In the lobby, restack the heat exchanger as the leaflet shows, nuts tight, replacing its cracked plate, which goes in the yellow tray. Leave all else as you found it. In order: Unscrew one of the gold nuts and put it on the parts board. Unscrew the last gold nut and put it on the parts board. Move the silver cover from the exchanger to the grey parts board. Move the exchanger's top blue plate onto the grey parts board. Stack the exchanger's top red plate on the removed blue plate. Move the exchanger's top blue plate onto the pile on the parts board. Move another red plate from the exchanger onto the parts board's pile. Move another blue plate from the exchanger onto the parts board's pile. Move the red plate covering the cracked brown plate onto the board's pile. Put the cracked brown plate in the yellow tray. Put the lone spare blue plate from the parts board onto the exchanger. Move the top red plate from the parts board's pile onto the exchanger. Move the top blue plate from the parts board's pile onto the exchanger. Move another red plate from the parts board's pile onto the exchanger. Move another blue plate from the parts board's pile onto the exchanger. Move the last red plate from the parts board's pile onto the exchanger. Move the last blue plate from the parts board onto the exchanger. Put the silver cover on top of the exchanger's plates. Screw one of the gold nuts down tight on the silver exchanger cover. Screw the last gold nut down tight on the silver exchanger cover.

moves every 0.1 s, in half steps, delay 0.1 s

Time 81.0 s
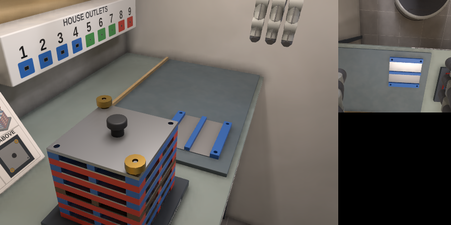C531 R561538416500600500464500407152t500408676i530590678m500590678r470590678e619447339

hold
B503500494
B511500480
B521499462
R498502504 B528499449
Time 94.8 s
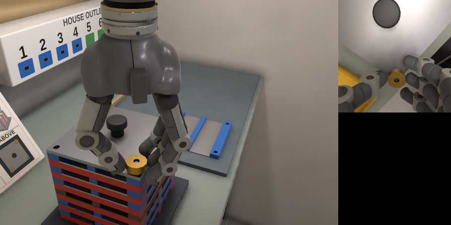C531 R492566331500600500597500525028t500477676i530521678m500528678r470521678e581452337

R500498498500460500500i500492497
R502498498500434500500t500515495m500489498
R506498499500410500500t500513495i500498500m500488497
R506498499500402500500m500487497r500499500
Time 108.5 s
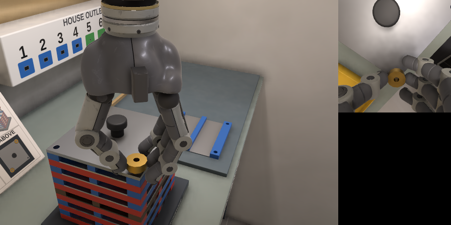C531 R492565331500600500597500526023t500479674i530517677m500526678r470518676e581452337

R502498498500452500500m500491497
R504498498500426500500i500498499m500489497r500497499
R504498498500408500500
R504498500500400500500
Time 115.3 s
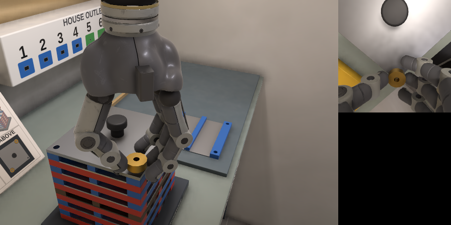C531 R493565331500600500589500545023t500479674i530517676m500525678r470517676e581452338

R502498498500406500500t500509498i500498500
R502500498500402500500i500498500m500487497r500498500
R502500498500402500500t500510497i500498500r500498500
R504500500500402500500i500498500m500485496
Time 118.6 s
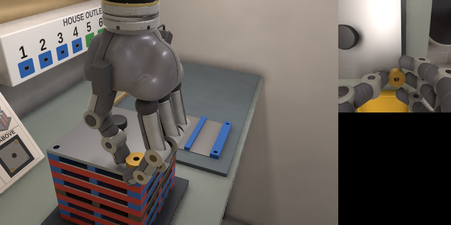C531 R493564332500600500590500457023t500479675i530515677m500525679r470514677e578462370

R502490498t500505498m500490497r500501500
R500480498t500504499
R500470500500500500500i500501500r500501500
R500470500t500505498m500489497
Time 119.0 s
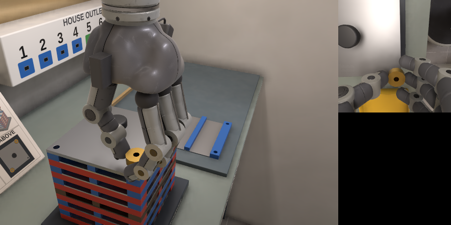C531 R493560331499600500590500457023t500478676i530516677m500525679r470515677e579461369

R502476500t500506498
R500488500t500507498i500499500r500499500
R500496502m500489497
Rt500508498
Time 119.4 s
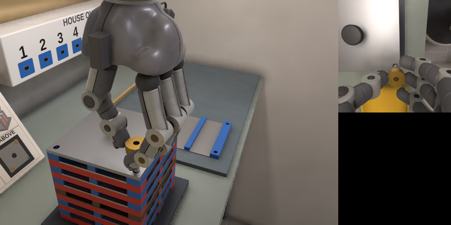C531 R493557331500600500590500457023t500479675i530516677m500525679r470515677e580460368

Rt500507498
Rt500505498i500501500m500490497r500501500
R500490502500504500500t500503498
R499480508500508500500t500502499i500502500m500491497r500502500
R498476524500524500500m500490497
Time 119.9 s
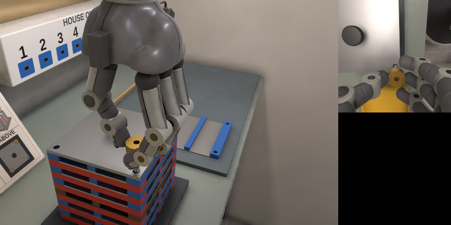C531 R493556332500600500590500455023t500479675i530516677m500525680r470515677e581460368

R496482544500542500500t500506498i500499500m500490497r500499500
R493490560500558500500t500510496i500497499m500488496r500497499
R492496566500566500500t500514495i500495499m500486496r500495499e507500507
R494500570500570498500
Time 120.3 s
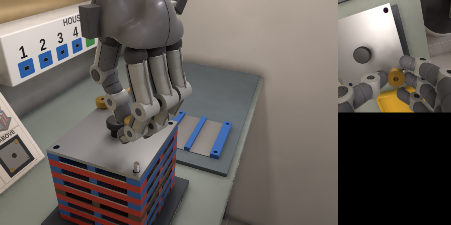C531 R491552342499600500568500426023t500479675i530515676m500525679r470514677e584458368

R494502574500570500500t500512496r500498499
R492500572500570500500t500508497i500501500m500486496r500501500
R492500570502570500500t500504499i500503501m500488496r500503501
R490500569502570500500t500502499i500504501m500489496r500504501
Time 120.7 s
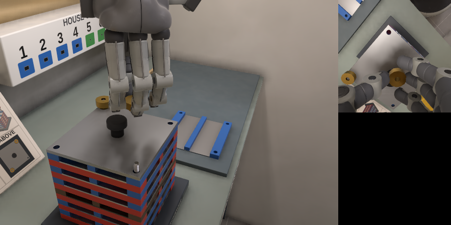C531 R490553358500600500519500402022t500481675i530512676m500526680r470512676e584458369

R492500570502570500500t500501500m500489497
R494500572500570500500i500503501m500490497r500503501
R492500572500570500500t500505499i500501501m500489497r500501501
R492502572502570500500t500509497i500499500m500489496r500499500
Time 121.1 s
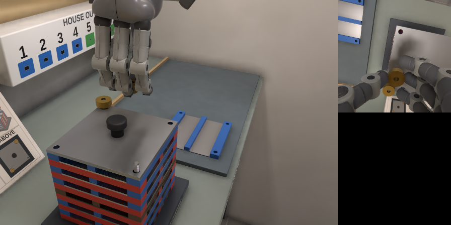C531 R488553374500600500465500406024t500478676i530516677m500524680r470515677e583460371

R492502570502570500500t500508497
R494500570502570502500t500507498m500489497e490514517
R494500572502570502500t500505498m500490497
R494502572500572500500
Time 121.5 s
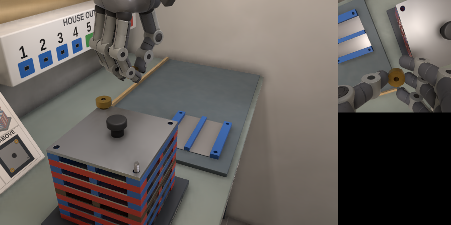C531 R486553388500600500426500433023t500479675i530515677m500525679r470515677e581462373

R490506569500570500500t500505499i500501500r500501500
R490532565502564500500
R495560558502558500500
R497584540500542502500
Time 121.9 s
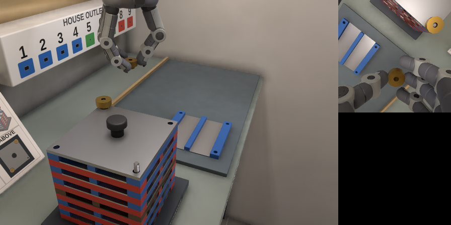C531 R484556403501600500402501480023t500478676i530516677m500525680r470515677e576467377

R498598522500522502500
R499604512502510502500t500504498
R499606506502506502500m500491497
R500604504500506500500t500503499e481538530
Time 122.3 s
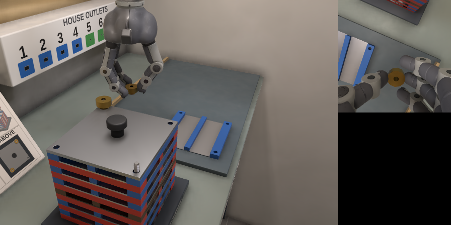C531 R483580410500600500400500504023t500478676i530516677m500525679r470515677e570476383

R499600506500506500500t500505498
R502588504502504502500t500508498i500499500m500489497r500499500
R500570500502502502500t500510497i500498500r500498500
R500546500
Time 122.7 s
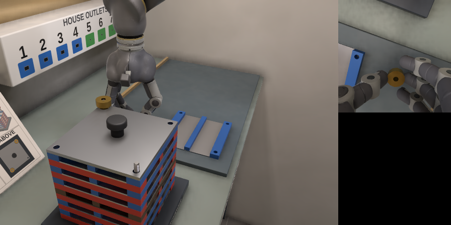C531 R483601411501600500400501508023t500478676i530516677m500524679r470515677e565484388

R500530500500500502500t500507498m500490497
R500514500t500502499i500501500m500495499r500501500
Rt500499500m500500499
Rt500497500i500503500m500501500r500503500
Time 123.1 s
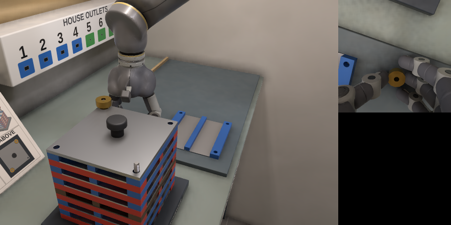C531 R483606411500600500400500509023t500479676i530514677m500525680r470514677e564486389

Rt500496500i500504500m500503500r500504500
R502502498t500496500i500505500m500504500r500505500
Rt500489500i500513501m500511500r500514501
Rt500489500i500514501m500513499r500515501
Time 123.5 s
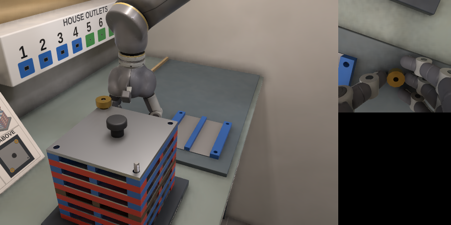C531 R483606411500600500400499509028t500475676i530518677m500526679r470518677e565486389

Ri500512501m500513499
Rm500509499r500507500
Rt500497500m500502500
Ri500502500m500495500
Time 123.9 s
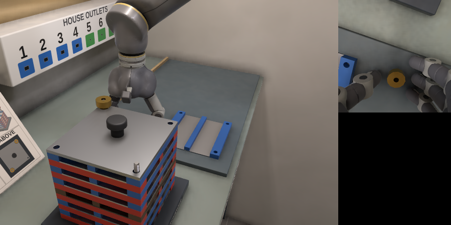C531 R483606411500600500400500509052t500465676i530532678m500540678r470533678e565486389

Rt500499500i500502500
Ri500502500m500495500
Ri500502500
hold
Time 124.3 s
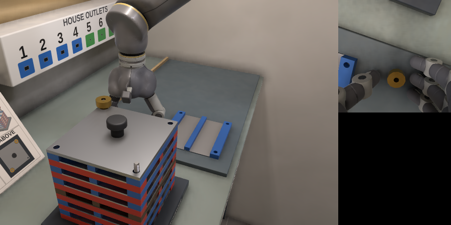C531 R483606411500600500400500508047t500464676i530533678m500534678r470534678e565486389

R500492500
R500478500t500501500
R500458498500504500500
R498438498500506500500i500499500
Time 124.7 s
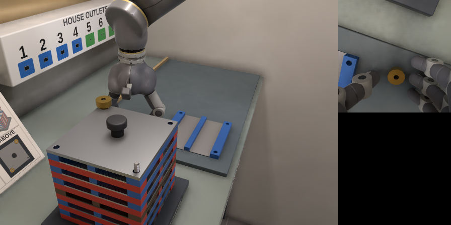C531 R483603411500600500400500509047t500464676i530534678m500534678r470534678e565485389

R498420496500510500500
R499408494500514500500
R499400492500518498500
R497398492498520498500
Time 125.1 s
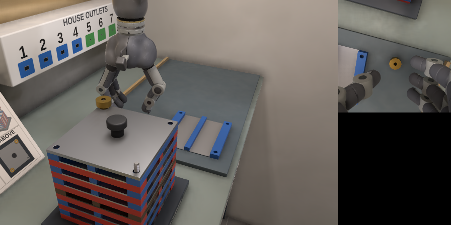C531 R483582410500600501402500520046t500465676i530533678m500534678r470534678e570474382

R495400492498522500500e516474477
R497402490500528500500e514476477
R496412482500550498500
R491428469500574498500
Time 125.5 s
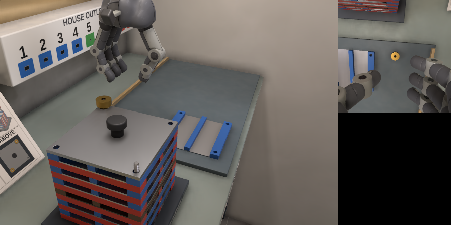C531 R482560407500600500411499545046t500465676i530533678m500534678r470534678e573468376

R487456461500588498500
R487482461498592500500
R487496463500592500500
R487498463500592500500
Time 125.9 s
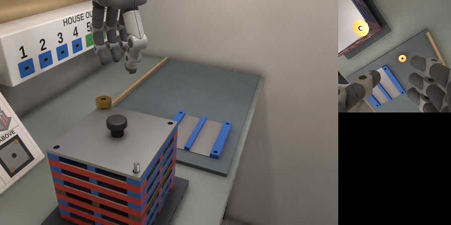C531 R479554398500600500460500592046t500465676i530533678m500534678r470534678e571465368

R488498459500592500500
R489500461500592500500
R489500461500592500500e494494475
R489498461500592500500
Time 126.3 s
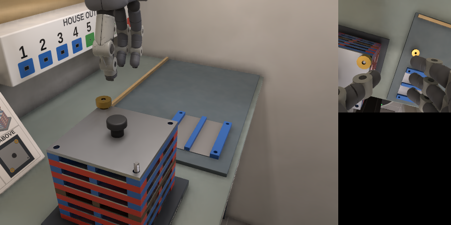C531 R477554389500600500531500595046t500465676i530533678m500534678r470534678e569464361

R489498463500594500500
R487500461500594500500
R489500463500588500500
R491500467500576500500
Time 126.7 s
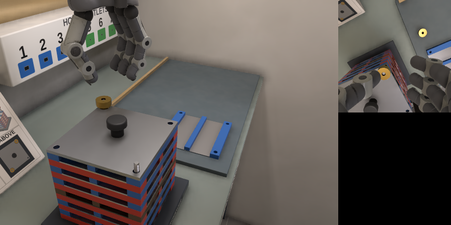C531 R474554381500600500585500552046t500465676i530533678m500534678r470534678e567463354

R492498473500562500500
R494500481500544500500
R497500490500526500500
hold
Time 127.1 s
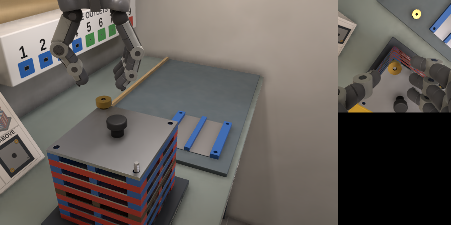C531 R473554376500600500598500519046t500465676i530533678m500534678r470534678e566463351

R500500500500502500500
R500500500
hold
R500500500500502500500
R500506500500510500500
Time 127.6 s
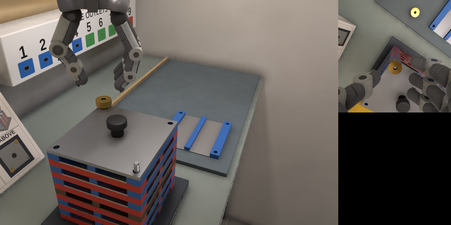C531 R473554376500600500598500517046t500465676i530533678m500534678r470534678e566463351

R500514500500522500500
R498524498500538500500
R498532498500542500500
R498538498500530500500e492506503
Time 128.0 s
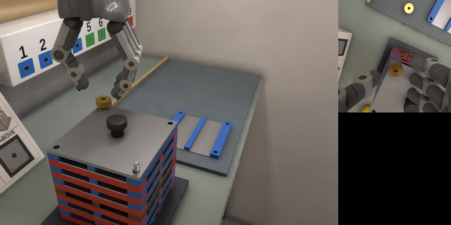C531 R472559376500600499600500492046t500465676i530533678m500534678r470534678e564464349

R500538500502516500500t500507500i500494500m500494500r500494500
R502530502t500512500i500488500m500489500r500488500
R500518500t500512500m500489500
Rt500512500i500488500m500489500r500488500
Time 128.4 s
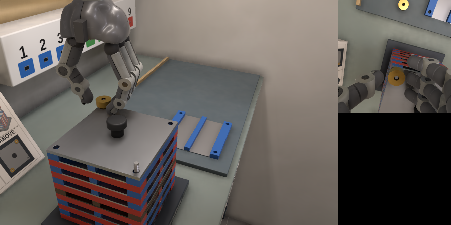C531 R472566376500600500599500485030t500474676i530524678m500526678r470525678e562465350

Rt500501500i500501500m500500499r500501500
Rt500505497i500500499m500497498r500500499
Rt500513493i500496497m500492496r500496497
R500500500500494500500t500520490i500490496m500487496r500490496
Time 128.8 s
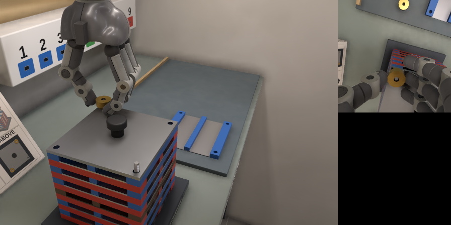C531 R472566376500600500599500485026t500478675i530522677m500526678r470522677e563465350

R500500498500480500500t500517492i500492497r500492497
R502498498500466500500t500513495i500496499m500488497r500496499
R502498498500458500500t500514495i500498500m500486497r500498500
R502498498500456500500t500516494i500498500m500484496r500498500
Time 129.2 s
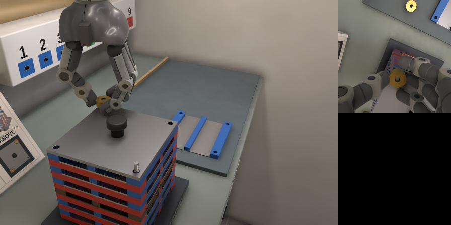C531 R472566376500600500600500508022t500481673i530513674m500526678r470514674e563465351

R504498496498456500500t500517493i500497499r500497499
R504498498498456500500t500518493i500496500m500481495r500496500
R504500498500454500500
R504500498500444502500i500498500m500480494r500498500
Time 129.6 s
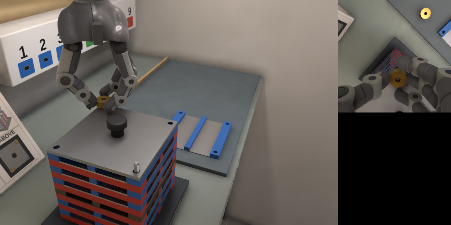C531 R472566375500600500592500540022t500482674i530510674m500527678r470510674e563465353

R506500499500426502500
R506500501500410500500t500519492i500498499m500478493r500498499
R506500501500402500500e510502527
R506500501500398500500
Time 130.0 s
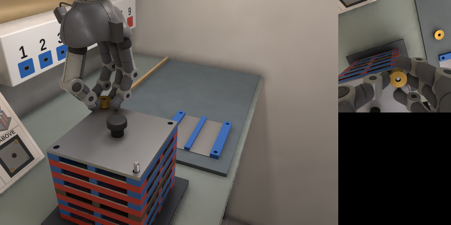C531 R472566374500600500550500587022t500483674i530508674m500527679r470508674e565465357

R506500503500396500500
R504500504500396500500
R504500504498396500500
R501500506498396500500
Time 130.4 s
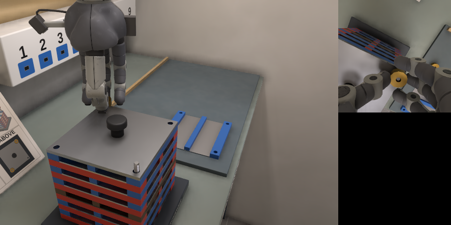C531 R473566374500600500483500599022t500483674i530508674m500527679r470508673e566465360

R501500506500396500500
R500500504500396500500e508508529
R497500506498394500500
R497500506498396500500
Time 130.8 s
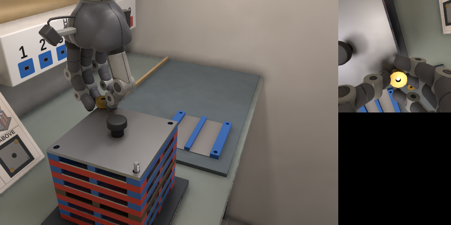C531 R474565375500600500418500557022t500482674i530508673m500527679r470508673e568466365

R496500504500396500500
R496500504500396500500
R496500502500398500500
R494500499500400500500
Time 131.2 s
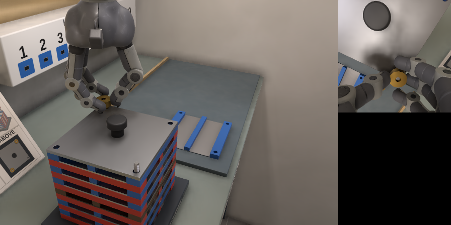C531 R474565376500600500404500473022t500482674i530508673m500527679r470508673e569468371

R494500499500400500500e498516526
R494500497500400498500
R494502497500400498500t500518492m500477492
R494500495500400500500
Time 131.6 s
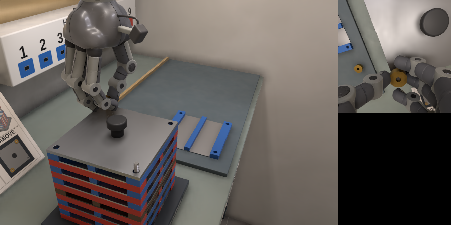C531 R474565377500600500449500414022t500482674i530508673m500527679r470508673e569471376

R494500495500400500500
R497502494500400500500
R497500494500402500500e498516522
R499500494500402498500t500515494m500480494
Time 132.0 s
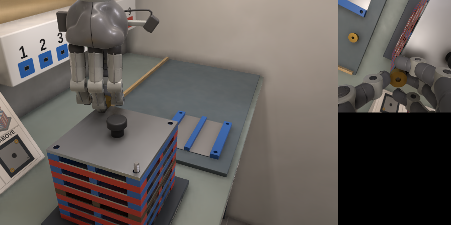C531 R473565377499600500513500401022t500482674i530508673m500527679r470508673e569473379

R499502494500416498500t500507498m500492498
R501502492500438500500t500499500i500501500m500501500r500501500
R503502494500480500500t500498500i500502500m500502500r500502500
R502502496500526500500t500498499i500504500m500503500r500504500
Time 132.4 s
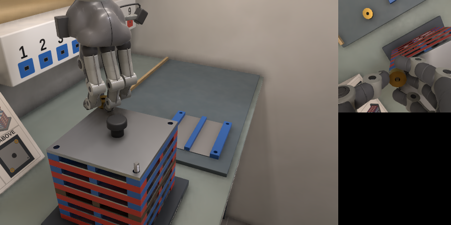C531 R473565377500600500560500420026t500479675i530508673m500528679r470509673e569475382

R502502496500564500500t500497499i500505500m500504500r500505500
R504500498500588500500t500491500i500515503m500508500r500515503
R504500500500596500500t500489501i500516504m500506500r500516504e499490488
R504500500500598500500t500489501i500514504r500514504
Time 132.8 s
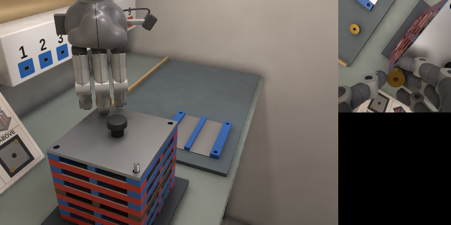C531 R473565376500600500514500401036t500474675i530517675m500533679r470518675e569473379

R502500500500598500500t500495501i500509502m500499500r500508502
R502500500500598500500t500499500m500499499r500505501
R502500498500598500500t500501500m500498499
R502500498500596500500
